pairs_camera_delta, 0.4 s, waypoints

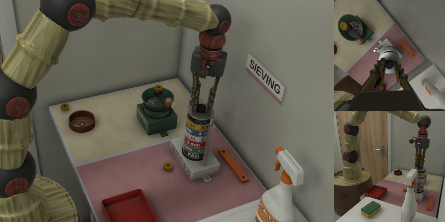R 105 -21 1362, -7 77 64, 96 22 -16, 26. Camera 1088, 7 -77 -64

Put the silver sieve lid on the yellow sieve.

position x=-2 y=+4 z=+4 rotation rx=+0.2 ry=+0.2 rz=-0.1 grip=-4
